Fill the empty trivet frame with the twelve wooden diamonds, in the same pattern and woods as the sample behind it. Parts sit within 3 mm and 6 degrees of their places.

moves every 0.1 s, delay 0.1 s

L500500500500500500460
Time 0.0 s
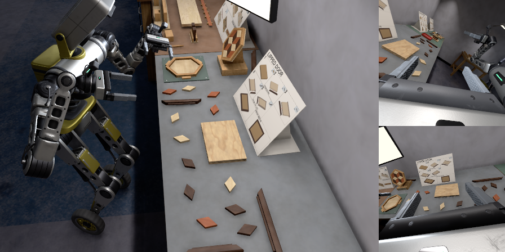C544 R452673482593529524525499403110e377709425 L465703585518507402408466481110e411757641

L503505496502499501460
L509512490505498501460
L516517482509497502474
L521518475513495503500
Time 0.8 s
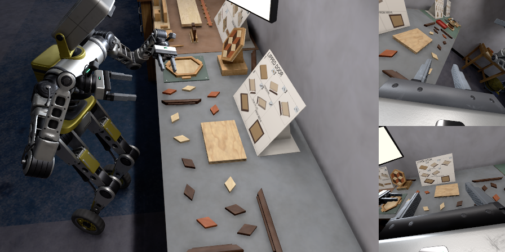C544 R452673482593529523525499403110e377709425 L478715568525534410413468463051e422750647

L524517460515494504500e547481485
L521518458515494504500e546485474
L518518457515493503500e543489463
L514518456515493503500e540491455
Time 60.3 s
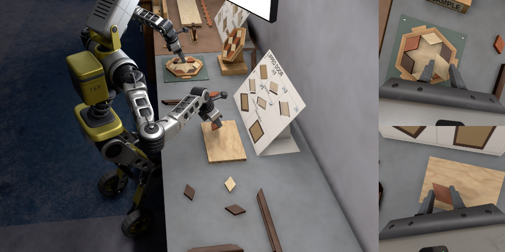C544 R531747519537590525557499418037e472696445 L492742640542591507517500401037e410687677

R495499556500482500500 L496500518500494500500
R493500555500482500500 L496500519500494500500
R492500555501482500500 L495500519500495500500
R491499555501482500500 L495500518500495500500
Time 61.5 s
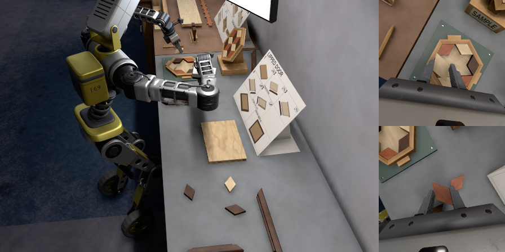C544 R519747592506590544599500487037e518692496 L487742665539591517540500408037e397688680

R484500552501482500500e504500553 L495500518500495500500e496501500
R483499552500482500500 L495500518500495500500e493500501
R482499552500482499500 L495500519500495500500
R482501552501482500500 L495500519500495500500
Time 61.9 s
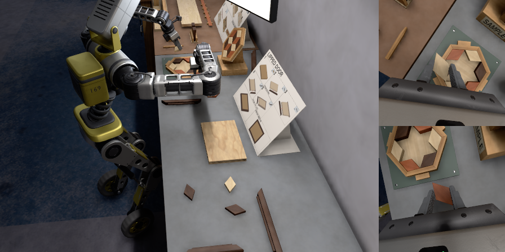C544 R512747615493590544599501514037e520693519 L485742673537591520548500412037e395689680

R482506550501482500500 L495501518500494500500
R484509546501482500500 L496499518500494500500
R486512541501482499500 L496499519500495500500
R488514535500483499500 L495500519500495500500
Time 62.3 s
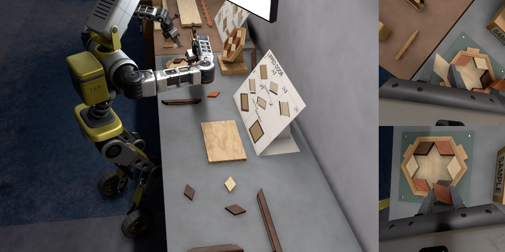C544 R505749637481589541591501541037e515697543 L483742682535591523555500417037e392689681

R491513524500487500500 L495500518500494500500
R494510514500492500500 L495500518500494500500
R498505506 L496500518501495500500
L496500518501495500500
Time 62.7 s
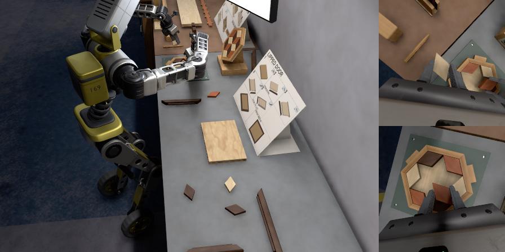C544 R500754649473589536581500559037e507701557 L481742690533591526562500421037e391690681

L496500516500495500500
L496500514500495500500
L497500510500496500500
L498500507500497500500
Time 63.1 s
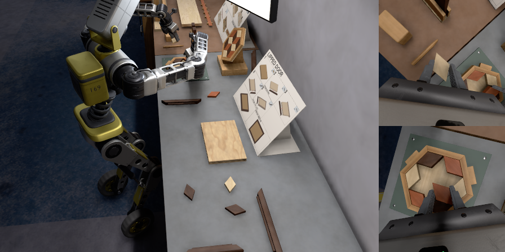C544 R500755649474589536581500559037e506701558 L479742697531591529568500426037e390690681

hold
hold
hold
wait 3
R500502500
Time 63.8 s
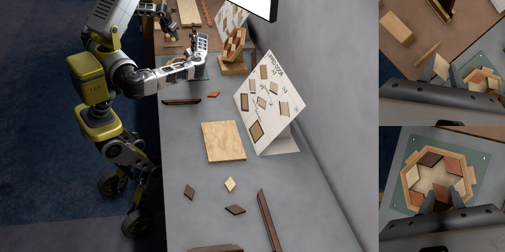C544 R500755649474589536581500559037e506701558 L479742699530591529569500428037e390690681

R501504500500501500500
R500505501
R500504500
R501504499
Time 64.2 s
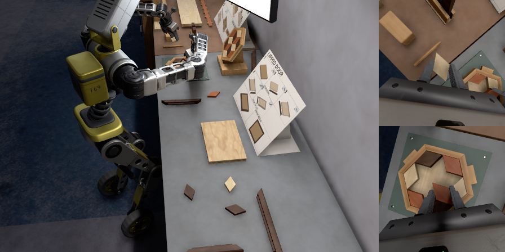C544 R500756649474589536581500558037e506702558 L479742699530591529569500428037e390690681

R502504499500500500490
R502503500
R501502500500500500510
R500501500500500500506
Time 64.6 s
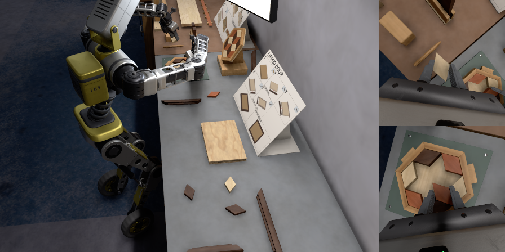C544 R501758649474589536581500558037e506703558 L479742699530591529569500428037e390690681

hold
hold
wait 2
R501491497500503500508 L501500499
R502482493500506500500 L502501497500499500500
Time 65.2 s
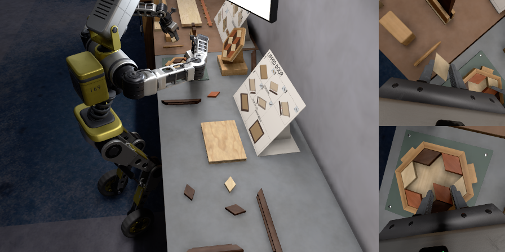C544 R501758649474589536581500558043e506703558 L479742699530591529569500428037e390690681

R505476483500508500500 L502501494500497500500
R506476472500510500500 L503502492500497500500
R509483460500511500500 L503502491500497500500
R509493453500511500500 L503501491500497500500
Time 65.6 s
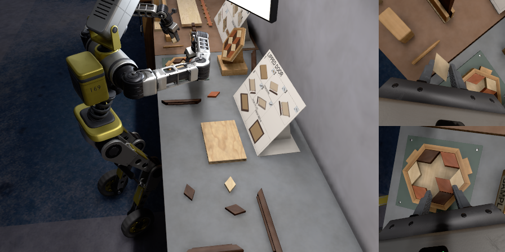C544 R503749642479589539588500548051e513697548 L480743696530591530572500430037e392690681

R510499448500511500500 L504501490500497500500
R511500446500511501500 L504501490500498500500
R512501446500511501500 L504502490500498500500e506496499
R511501446499511500500 L504502490500497500500
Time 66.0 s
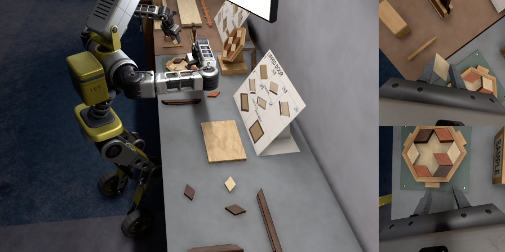C544 R507747620486589543595499532051e520695524 L481743692528591531574500433037e394690681

R511501445499511500500 L504501490500497500500
R511501445499511500500 L504501490500497500500
R512501445499512501500e488496443 L504501490500497500500
R512500445500512501500 L504501491500497500500
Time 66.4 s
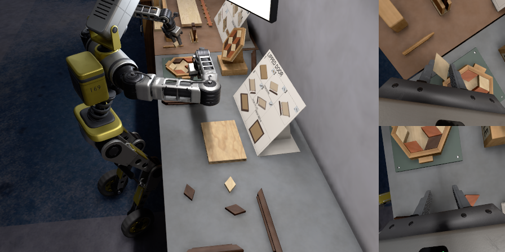C544 R511747596494589545599499516051e519694499 L483744688527591533577500437037e397689680

R511500446500511500500 L504501491500497500500
R511501445499511500500 L504501490500497500500
R512501445499511500500 L504502490500497500500
R512501445499511500500 L504501490500498500500
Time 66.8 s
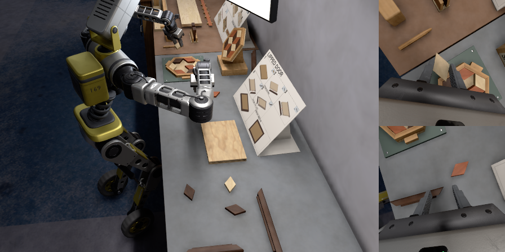C544 R516747572501589545600500498051e509694475 L485745684525591534580500440037e400689679

R511501445499511500500 L503501490500498500500
R511500446500511500500 L503502490500497500500
R511500446500511500500 L504502490500497500500
R511500445499511501500 L504501491500497500500
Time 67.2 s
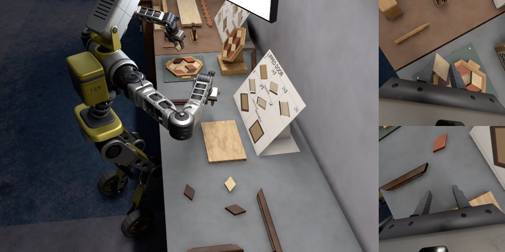C544 R520747548509589545598500481051e491695455 L486745679524591535583500444037e404689679

R511500445499511501500 L504501491500497500500
R512500446500512500500e456504480 L504502490500497500500e505500499
R512501446500512500500e458505485 L504502490500497500500e509498497
R511501445499511500500e462504489 L504502490500497500500
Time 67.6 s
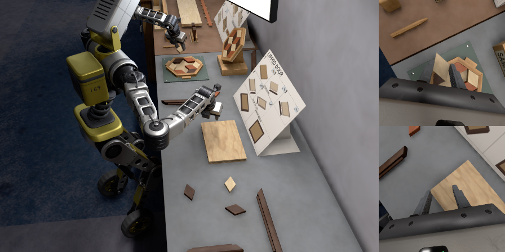C544 R525747523516589542593500464051e470695444 L488746675523591536585500447037e407689677

R511501445499511500500e466501492 L504501490500497500500
R511499446500511500500e471501495 L503501490500498500500
R511500445500512500500e474504497 L504501490500498500500
R511500445499512500500 L504501490500497500500
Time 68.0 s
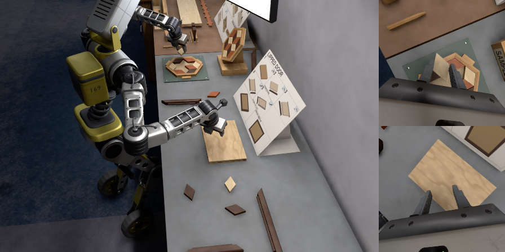C544 R529747499523589539586500449051e455697441 L489747671521591537587500451037e411689676

R512501445499511500500 L504502490500497500500
R511501445500511500500 L504502491500497500500
R511500445500512500500e493504500 L504501491500497500500
R511500445499512500500e496504500 L503502491500497500500
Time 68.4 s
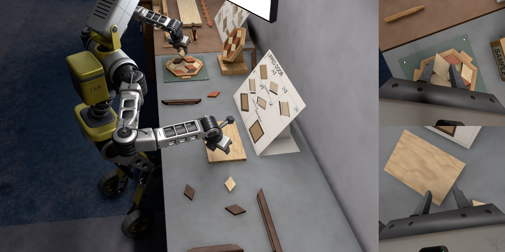C544 R534747475529589534576500435051e447697440 L491747666519591538589500455037e415689674

R511500445499511500500e500502500 L503507492500497500500
R511500445499511500500e505499500 L503512494500497500500
R511502446500512500500e508500500 L502515495
R511505446500512500500e510502501 L501515497500499500500
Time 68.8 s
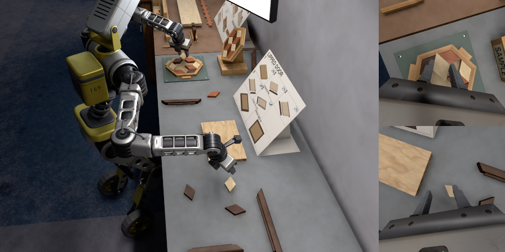C544 R538747451534589528563500423051e447698440 L492750663517591539591500459037e419691673

R510512449499511500500e512505502 L500510499
R510519454499511499500
R508521461499512500500
R506519469499512500500
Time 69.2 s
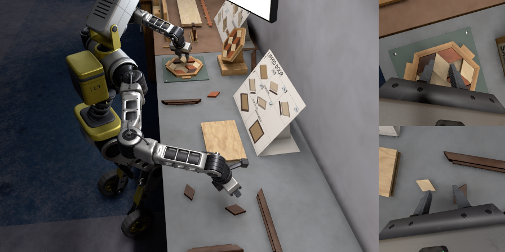C544 R542752428539589522549500413051e453700441 L493754662517591539592500460037e420692672

R505516480499510500500
R503515488500508500500
R502512495500505500500
R500509498499503500500
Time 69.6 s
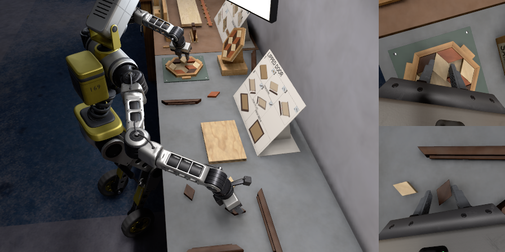C544 R544759418542589516535501406051e457701441 L493754662517591539592500460037e420692672

R500505499
hold
hold
hold
